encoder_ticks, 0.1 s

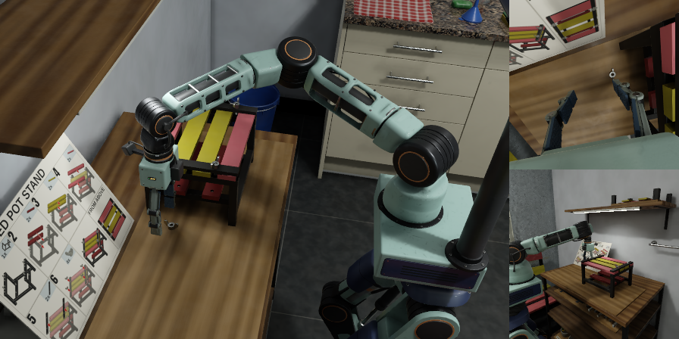R joints 32 73 79 83 108 -82 50, 600 76 111, 0 0 -100, -5 -100 0, 84. Torso joints 377. Base. Camera 278 1008 1064, 9 -77 -64, -99 -16 5
2417,2883,2951,2988,3278,1114,2618,84,377,0,0,2048

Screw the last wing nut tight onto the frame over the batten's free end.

2431,2899,2937,3001,3262,1138,2593,84,377,0,0,2048
